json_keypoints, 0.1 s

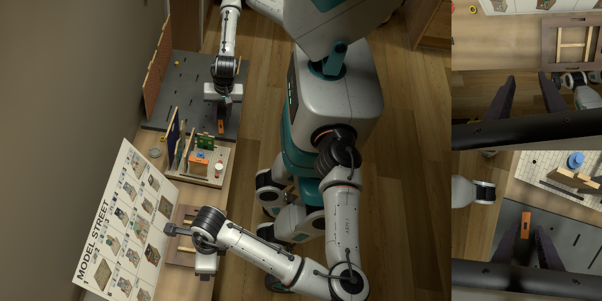R 333 -138 56, 0 0 -100, 100 4 0, 34. L 359 440 158, 0 0 -100, 0 -100 0, 45. Base. Camera 360 806 1207, -3 -57 -82, -100 -3 6
{"right": {"points": [332.5, -138.0, 176.1, 306.1, -139.3, 56.0, 359.9, -137.4, 56.2]}, "left": {"points": [359.2, 440.1, 277.8, 359.4, 407.9, 157.7, 359.6, 472.9, 157.9]}, "base": [0.0, 0.0, 0.000]}

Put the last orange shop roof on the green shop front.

{"right": {"points": [330.8, -143.7, 158.0, 304.7, -146.3, 37.9, 358.3, -141.4, 38.2]}, "left": {"points": [359.3, 439.9, 277.7, 359.4, 407.8, 157.6, 359.7, 472.8, 157.8]}}
